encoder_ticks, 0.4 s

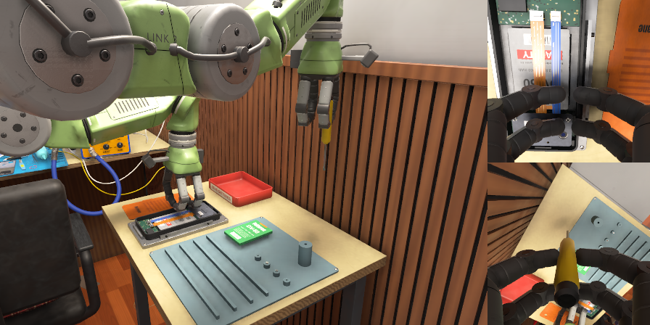R joints -12 35 39 45 105 165 -91, 624 -86 1061, -1 0 -100, -89 -46 0, 11, tips 18 -14 131, 18 13 130, -18 6 129, -18 -6 129. L joints -3 -9 52 55 134 128 39, 489 179 845, -7 1 -100, 14 99 0, 6, tips 18 11 131, 18 -11 130, -18 -11 131, -18 11 131. Torso joints 766. Base. Camera 116 -478 1218, 61 72 -34, 76 -65 0
1916,2445,2489,2556,3238,3929,1010,11,18,-14,131,18,13,130,-18,6,129,-18,-6,129,2015,1950,2639,2674,3574,3501,2496,6,18,11,131,18,-11,130,-18,-11,131,-18,11,131,766,0,0,2048

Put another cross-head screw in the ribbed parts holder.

1916,2445,2489,2556,3238,3929,1011,0,18,-6,127,18,-1,122,-18,-5,123,-18,5,123,2016,1951,2630,2675,3580,3491,2503,4,18,8,131,18,-8,130,-18,-9,130,-18,8,130,766,0,0,2048
